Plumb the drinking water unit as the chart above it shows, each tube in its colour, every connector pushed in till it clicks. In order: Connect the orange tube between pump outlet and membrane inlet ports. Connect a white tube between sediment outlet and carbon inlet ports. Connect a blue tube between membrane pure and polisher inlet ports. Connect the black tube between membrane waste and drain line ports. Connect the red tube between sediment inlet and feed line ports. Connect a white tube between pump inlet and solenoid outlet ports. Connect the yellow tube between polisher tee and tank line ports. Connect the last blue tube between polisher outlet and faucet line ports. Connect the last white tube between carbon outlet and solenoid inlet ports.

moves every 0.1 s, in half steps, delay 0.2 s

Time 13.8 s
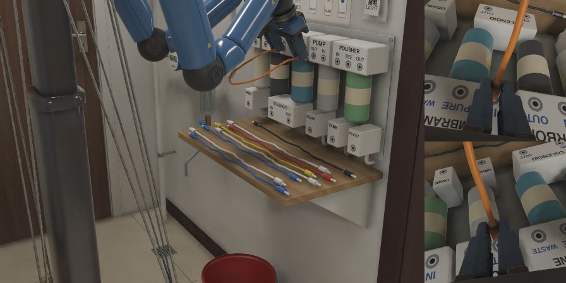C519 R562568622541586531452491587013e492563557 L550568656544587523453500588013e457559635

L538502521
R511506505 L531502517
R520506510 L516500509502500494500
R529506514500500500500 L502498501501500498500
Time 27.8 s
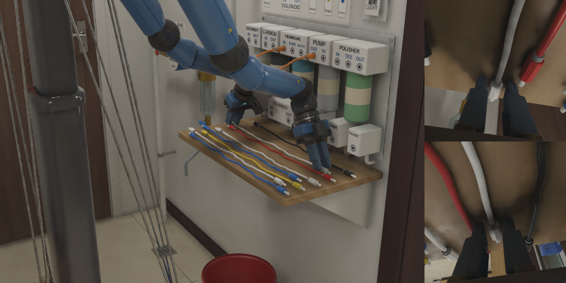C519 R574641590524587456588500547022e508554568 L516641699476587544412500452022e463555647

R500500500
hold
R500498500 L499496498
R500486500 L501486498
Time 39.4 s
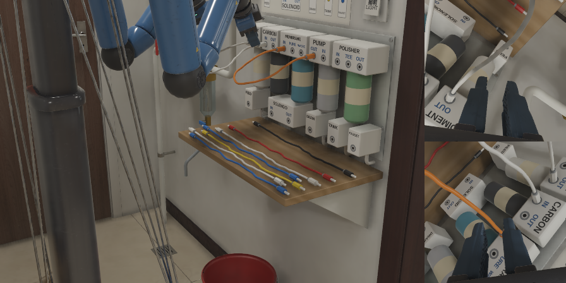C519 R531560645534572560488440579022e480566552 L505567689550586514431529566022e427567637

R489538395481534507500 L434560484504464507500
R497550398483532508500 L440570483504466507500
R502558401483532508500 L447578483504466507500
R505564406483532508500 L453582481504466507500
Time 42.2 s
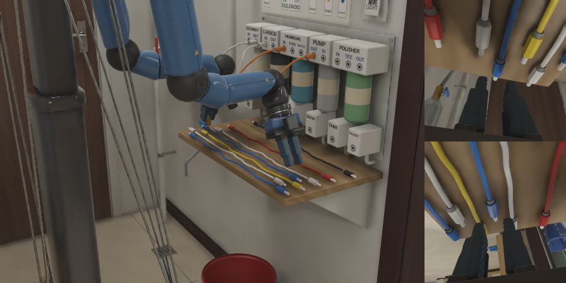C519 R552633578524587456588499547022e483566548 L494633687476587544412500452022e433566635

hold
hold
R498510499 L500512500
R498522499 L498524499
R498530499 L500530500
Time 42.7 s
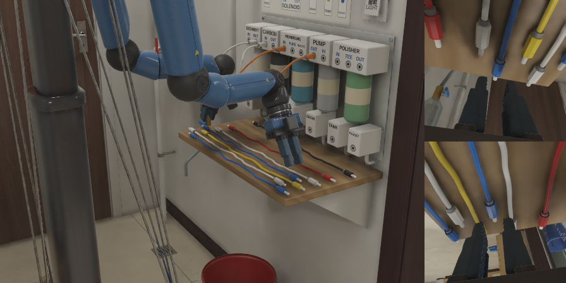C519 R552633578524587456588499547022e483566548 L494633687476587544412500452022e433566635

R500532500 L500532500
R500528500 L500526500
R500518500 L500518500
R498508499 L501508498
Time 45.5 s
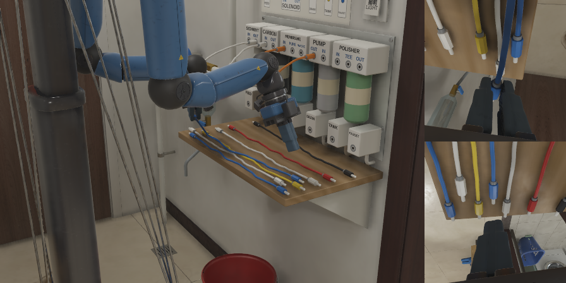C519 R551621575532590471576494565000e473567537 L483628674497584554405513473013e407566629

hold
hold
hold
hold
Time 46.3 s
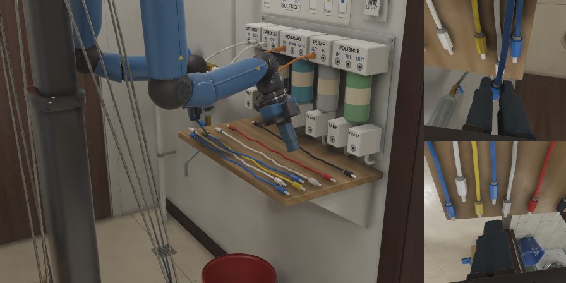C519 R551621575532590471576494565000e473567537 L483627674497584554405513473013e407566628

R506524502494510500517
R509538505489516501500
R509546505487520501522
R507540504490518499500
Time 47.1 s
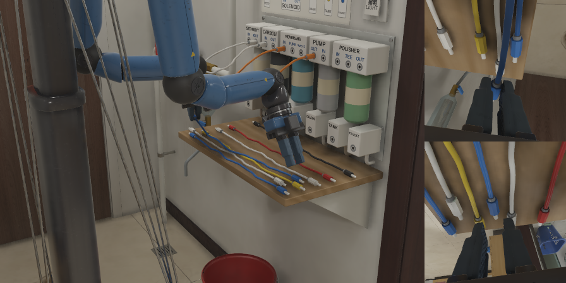C519 R553632576526587458585500552022e481566545 L483627674497584554405513473013e407566628

R500498500502500501500
hold
hold
hold
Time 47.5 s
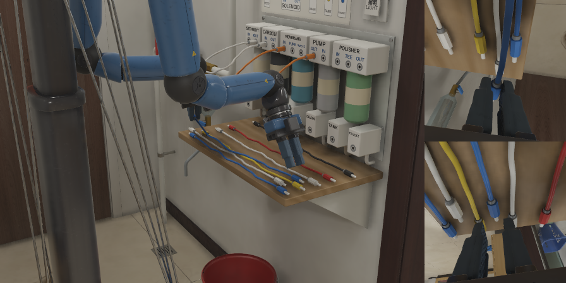C519 R553633576526587457586500552022e482566546 L483627674497584554405513473013e407566628

R500512500
R499524502
R501530502
R501532502
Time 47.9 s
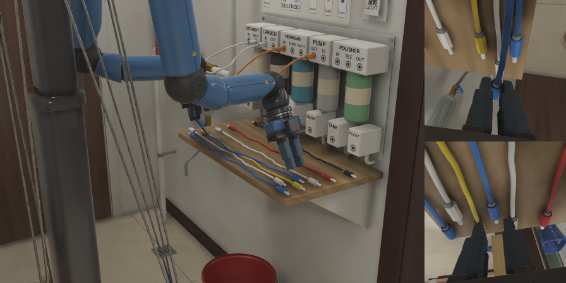C519 R553634576526587457586500552022e482566546 L483627674497584554405513473013e407566628

R500528500
R498520499
hold
hold
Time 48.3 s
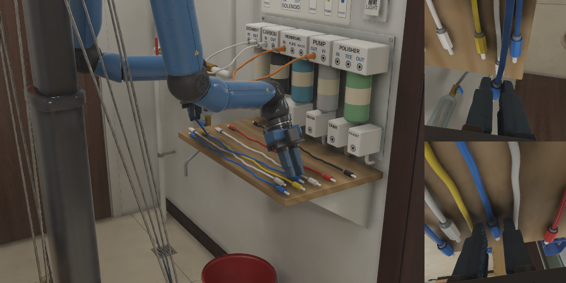C519 R553640576526587457586500552022e483566547 L483627674497584554405513473013e407566628

R500500500500500500478
R500500500
hold
hold
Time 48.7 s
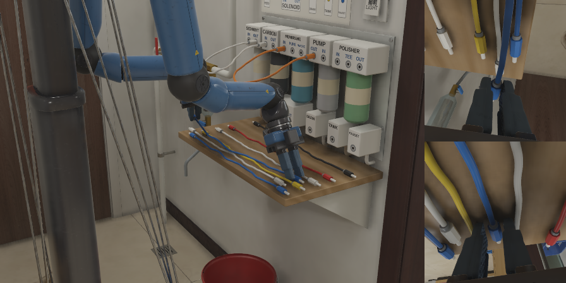C519 R553642576526587457586500552022e483566548 L483627674497584554405513473013e407566628

hold
hold
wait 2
R500478500 L494482500502504499500
R502456499502496501500 L488460499507508496500
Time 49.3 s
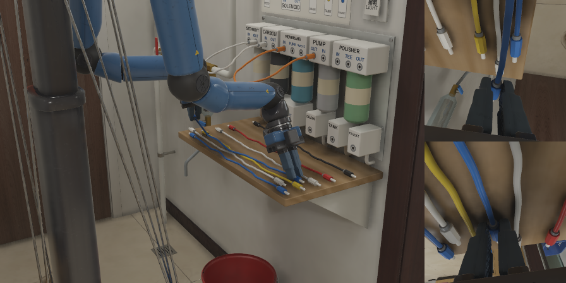C519 R553641576526587457586500552013e483566548 L483627674497584554405513473013e407566628

R504444495508486500500 L484440489507518496500
R505440491513476499500 L484428477504526499500
R506442493513470499500 L491428466502530501500
R505448495511468499500 L500436461501530502500
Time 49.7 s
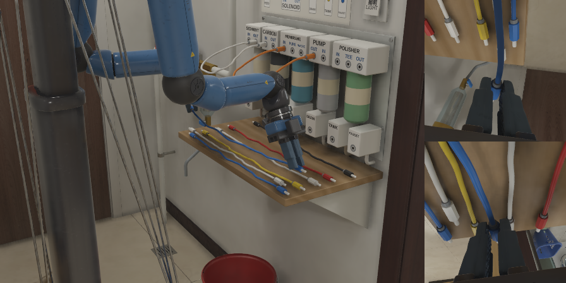C519 R554632576528589463582498558013e480567544 L481618672504582557403516484013e401565628

R506446500507466498500 L512440458501530502500
R505438505505464497500 L519440453499530502500
R502432507503464497500 L526440451499532504500
R500428508501466496500 L531440448501532504500
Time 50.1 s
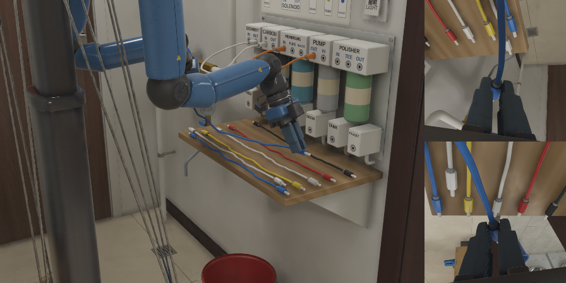C519 R555619575537590479564492576013e473567537 L481603663516582556401515506013e393563630

R499428512502466494500 L540440447501532502500
R498430514502466494500 L548440447501532502500
R500434515501466496500 L558440448499532504500
R503438518502464499500 L566442450499532504500
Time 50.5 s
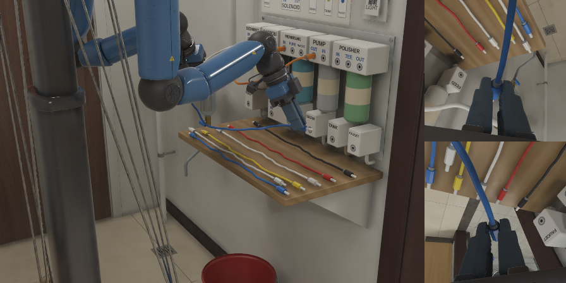C519 R554604578544589491542488590013e468567533 L489590652527582551406513530013e396564634

R507444521502464499500 L572446456500530506500
R509450521502466499500 L575450461500530506500
R509454521502466499500 L577456467500532506500
R510454524504464499500 L578462474501532504500
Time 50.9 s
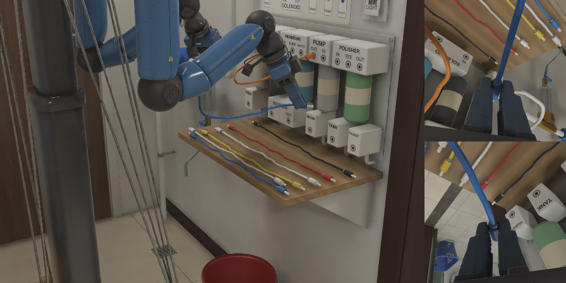C519 R555591581547588505516486598013e468567533 L503578641535583543415509552013e412567633

R513456527504464499500 L576470481501530504500
R515458527502466499500 L574476489500528506500
R521458531501466498500 L573482497500528506500
R524460534502464499500 L571488505501528504500
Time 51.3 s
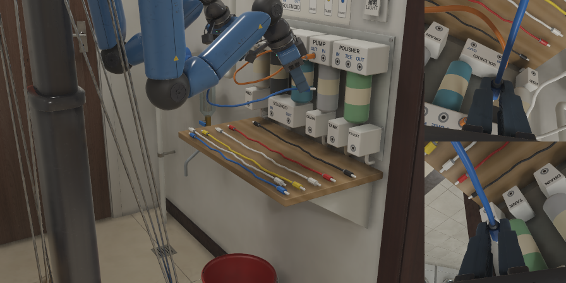C519 R557582586544588518492484598013e472567536 L518571636540584536427505568013e430567629

R528462535503466497500 L572494511501526504500
R530464533503470497500 L569498515501524504500
R531472531502476499500 L562498517501520504500
R534480528501484498500 L553500519501514502500
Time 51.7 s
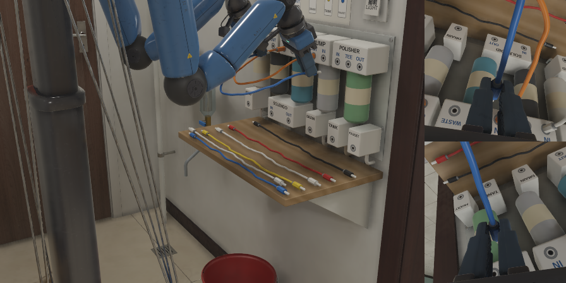C519 R563573593540587530466483593013e482567542 L534568637543586528443502582013e445564628

R529488523501490498500 L541500518
R520492516 L527500514500504500500
R511496507 L512498508
hold
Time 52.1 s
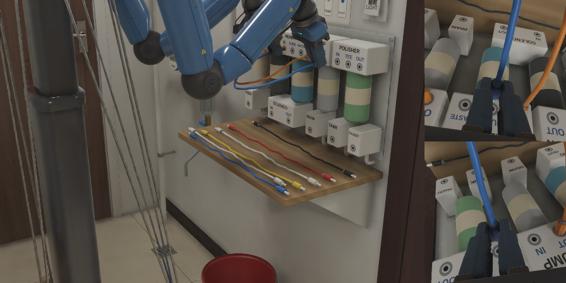C519 R570569600536586537453483587013e491565547 L547568641543587524452500588013e454561629

hold
hold
hold
hold
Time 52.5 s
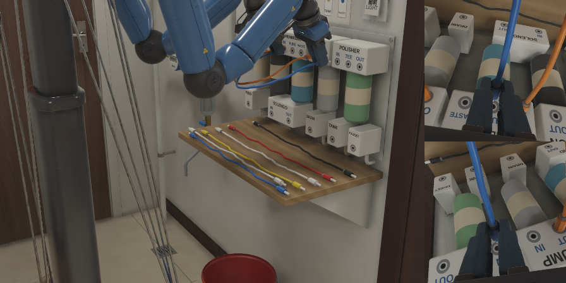C519 R571568600536586537453483587013e493564548 L548568642544587523453500588013e455560630

R498500501
hold
R498500499
hold
hold
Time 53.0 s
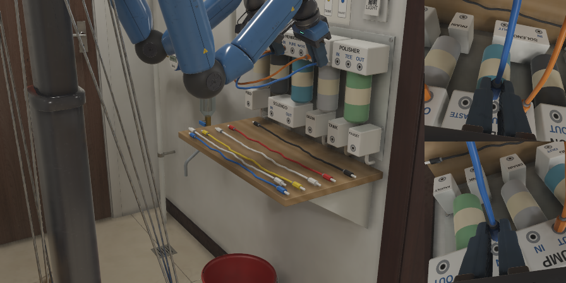C519 R571568600536586537454483587013e492564548 L548568642544587523453500588013e455560630

R513500499500498500500 L506500508
R523502500501498498500 L514500518
R516500500 L518500517
R506500500 L519500514
L520500512501500498500
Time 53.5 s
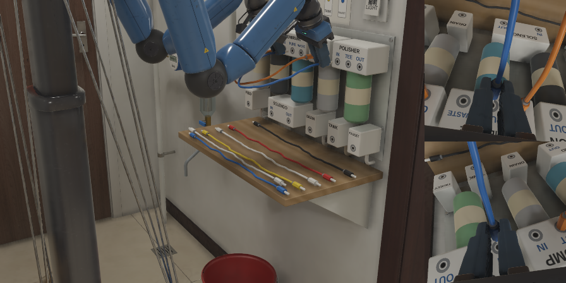C519 R573569600536585537453483586013e494564548 L549568644544587523453500588013e456560631

L522498510
L523498513502500499500
L529498516503500497500
L536500518502500494500
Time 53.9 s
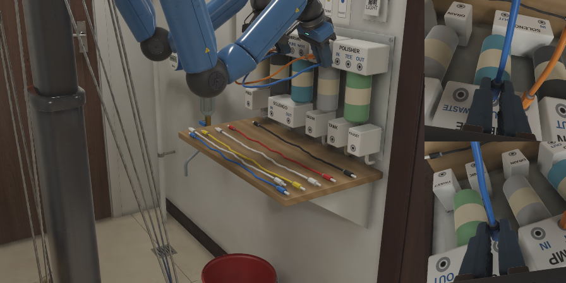C519 R574569600537585537453483586013e494564548 L554568646544587523453500588013e459558631

L542500522502500492500
L540500521
R513506506 L531500517
R520506510 L514498508502500494500
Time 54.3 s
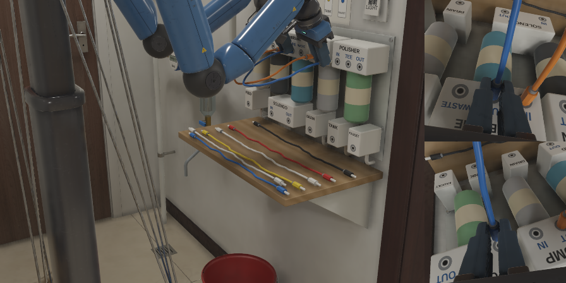C519 R572568599537585537453483586013e494564548 L556568648543587523453500588013e463557632

R527506516500500500500 L500498500501500498500
R529504516 L499498498
R523502513
R523498513502500499500 L502498501
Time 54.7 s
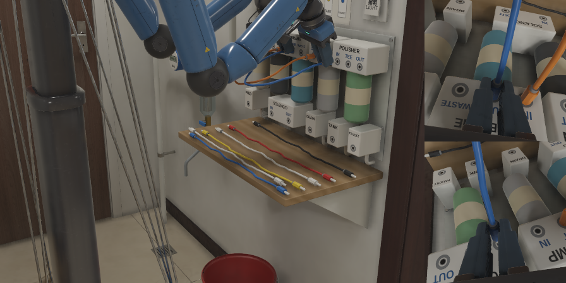C519 R576568601537585537453483586013e495564549 L556568648543587523453500588013e462557632

R533498517504502495500 L506500502
R538498519 L508500502
R546500523505502491500 L508502502
R544500522 L508502502500500500500
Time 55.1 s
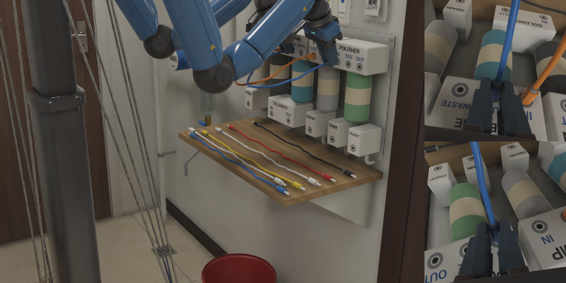C519 R578569603536586537453482586013e499562550 L556568648544587523453500588013e462557632

R535500518
R517498507504502495500 L501500498
R502498499501500496500 L497498497
R499498498501500498500 L495498496497500503500
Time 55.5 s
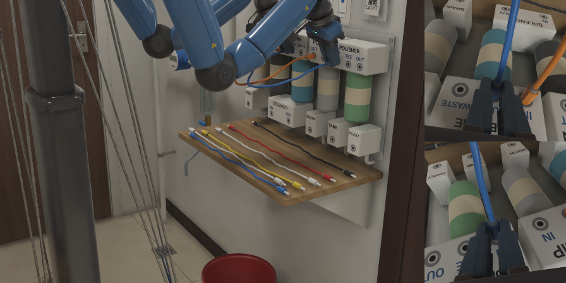C519 R580569603536586537453483586013e501561551 L556568648544586524453500588013e462557632

hold
L496498499500500500500
hold
R502498501 L498498499
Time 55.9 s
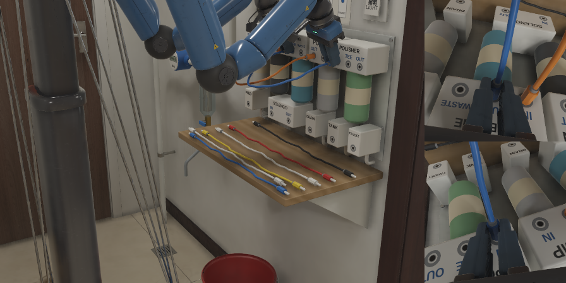C519 R580569603535586537453483586013e500562551 L556568648543587523453500588013e462557632

R509500505504500493500 L502500501
R518502509508502492500 L505500504
R522506512517502498500 L507502504501500498500
R523506513522502504500
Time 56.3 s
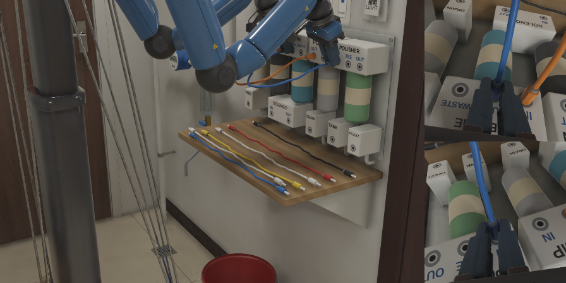C519 R580569603536586537452483586013e499562551 L556568648543587523453500588013e462557632

R523504513507502496500 L508502502
R523500513488502484500
R525496513477502477500
R525494513481502478500
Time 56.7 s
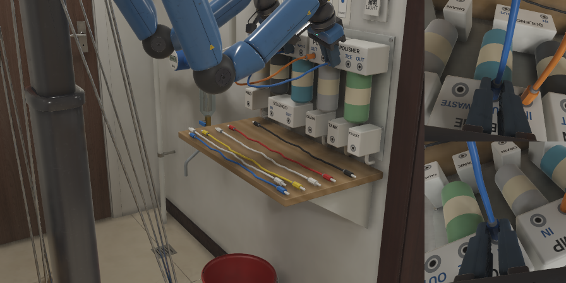C519 R580569603534583545453474584013e499562549 L556568648544586524453500588013e462557632

R525496513501500490500
R525500513520500501500
R527502514531500509500
R527504514529502508500
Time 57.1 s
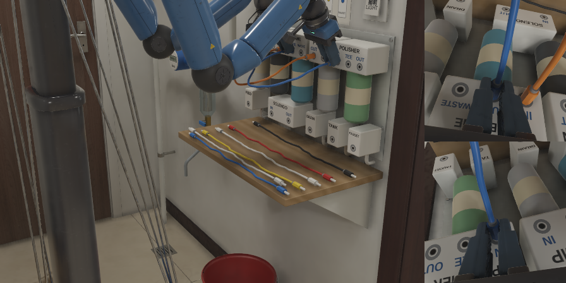C519 R580569603542585531452491587013e499562552 L556568648544587524453500588013e462557632

R527502514507502496500
R527500516486502482500
R527500516478502475500
R527498516481502478500
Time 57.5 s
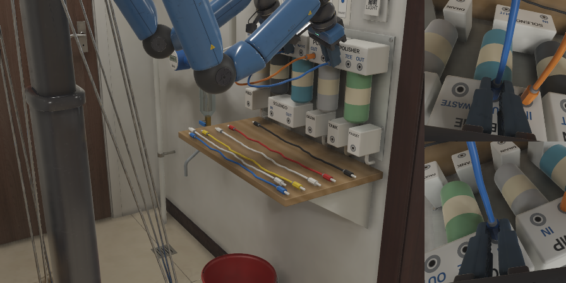C519 R580569604534583544453475584013e500562550 L556568648544587524453500588013e462557632

R527500516501500490500
R527500516520500501500
R529500516
R531502517510500494500 L509504505
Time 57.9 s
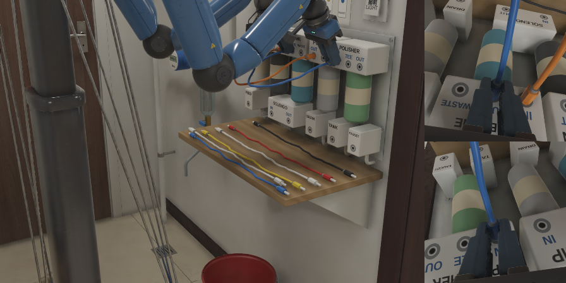C519 R580569604541585532452490587013e499562552 L556568648544587524453500588013e462557632

hold
R527502516
R512500508504500495500 L504502501
R498498499502500499500 L498500499499500502500
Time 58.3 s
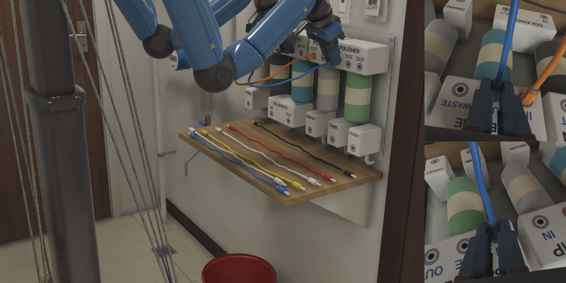C519 R581569604538584538452483586013e500562551 L556568648544586524453500588013e462557632

R496498499 L498498499
R496498499 L498498499
hold
hold
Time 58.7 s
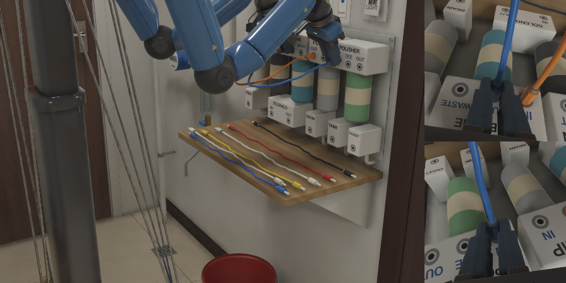C519 R581569604538584538452483586013e498562550 L556568648543587523453500588013e461557632

R505500504504500495500 L501500502
R512504508507500491500 L505500504501500498500
R516506509518502497500 L507502504
R520506510522502504500
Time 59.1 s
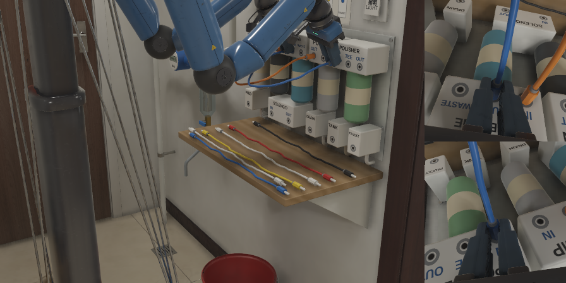C519 R581569604539584539452482586013e498563550 L556568648543587523453500588013e462557632

R520504510507502498500 L508502502
R520500510487502486500
R520498512477502479500
R520494512479500478500
